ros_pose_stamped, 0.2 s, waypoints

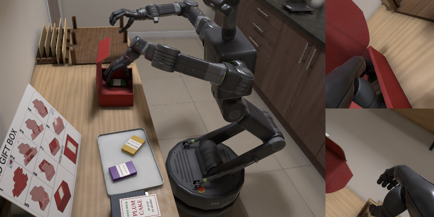R 546 -287 217, 70 30 -64, 59 25 77, 50, tips 15 14 124, 21 79 125, 4 80 126, -13 80 121, -28 82 109. L 553 -87 21, 1 9 -100, -100 4 -1, 86, tips 15 0 125, 21 -101 126, 4 -101 125, -12 -98 121, -27 -97 106. Base. Camera 559 1152 853, -16 -76 -63, -99 14 7
right_pose: {position: {x: 0.5464, y: -0.2870, z: 0.2173}, orientation: {x: 0.498, y: 0.757, z: 0.354, w: 0.232}}
right_gripper: {position: 0.0502}
right_thumb: {thumb_x: 0.0150, thumb_y: 0.0142, thumb_z: 0.1242}
right_index: {index_x: 0.0208, index_y: 0.0791, index_z: 0.1253}
right_middle: {middle_x: 0.0037, middle_y: 0.0796, middle_z: 0.1255}
right_ring: {ring_x: -0.0127, ring_y: 0.0795, ring_z: 0.1214}
right_little: {little_x: -0.0277, little_y: 0.0817, little_z: 0.1089}
left_pose: {position: {x: 0.5528, y: -0.0870, z: 0.0212}, orientation: {x: -0.692, y: 0.721, z: 0.028, w: 0.034}}
left_gripper: {position: 0.0859}
left_thumb: {thumb_x: 0.0147, thumb_y: 0.0000, thumb_z: 0.1245}
left_index: {index_x: 0.0214, index_y: -0.1011, index_z: 0.1257}
left_middle: {middle_x: 0.0043, middle_y: -0.1006, middle_z: 0.1254}
left_ring: {ring_x: -0.0124, ring_y: -0.0978, ring_z: 0.1215}
left_little: {little_x: -0.0273, little_y: -0.0974, little_z: 0.1059}
base: {forward: 0.0000, left: 0.0000, turn_left: 0.000}

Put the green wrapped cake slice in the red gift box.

right_pose: {position: {x: 0.5466, y: -0.2869, z: 0.2174}, orientation: {x: 0.498, y: 0.757, z: 0.353, w: 0.232}}
right_gripper: {position: 0.0504}
right_thumb: {thumb_x: 0.0151, thumb_y: 0.0145, thumb_z: 0.1242}
right_index: {index_x: 0.0208, index_y: 0.0792, index_z: 0.1253}
right_middle: {middle_x: 0.0036, middle_y: 0.0795, middle_z: 0.1248}
right_ring: {ring_x: -0.0127, ring_y: 0.0793, ring_z: 0.1213}
right_little: {little_x: -0.0277, little_y: 0.0817, little_z: 0.1087}
left_pose: {position: {x: 0.5524, y: -0.0873, z: 0.0209}, orientation: {x: -0.692, y: 0.720, z: 0.030, w: 0.032}}
left_gripper: {position: 0.0865}
left_thumb: {thumb_x: 0.0147, thumb_y: 0.0013, thumb_z: 0.1245}
left_index: {index_x: 0.0212, index_y: -0.1021, index_z: 0.1256}
left_middle: {middle_x: 0.0043, middle_y: -0.1016, middle_z: 0.1254}
left_ring: {ring_x: -0.0125, ring_y: -0.0987, ring_z: 0.1216}
left_little: {little_x: -0.0273, little_y: -0.0976, little_z: 0.1063}
